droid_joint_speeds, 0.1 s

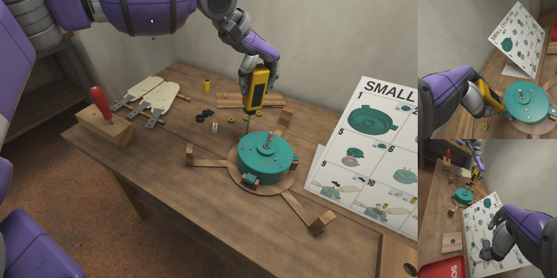R joints 101 75 -43 99 108 -89 -26, 462 -332 322, 0 0 -100, 61 79 0, 16, tips 17 25 106, 17 69 108, 6 44 74, -10 40 66. L joints 132 53 -103 95 100 -50 3, 579 170 217, -3 -4 -100, -78 63 0, 36, tips 9 -19 124, 22 -69 125, 5 -71 126, -11 -68 122. Torso joints 410. Base. Head 32 47. Camera 161 42 490, 58 36 -73, 53 -85 0

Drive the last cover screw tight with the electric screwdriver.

[0.00, 0.00, 0.00, 0.00, 0.00, 0.00, 0.00, 0.83, 0.000, 0.000, 0.000, 0.000, 0.000, 0.000, 0.000, 0.000, 0.000, 0.000, 0.000, 0.000, 0.06, 0.03, -0.06, 0.14, -0.28, 0.04, 0.51, 0.79, 0.002, 0.018, 0.009, -0.002, -0.017, 0.004, 0.000, 0.000, 0.000, 0.000, 0.000, 0.000, 0.000, 0.000, 0.000, 0.00, 0.00, 0.00]
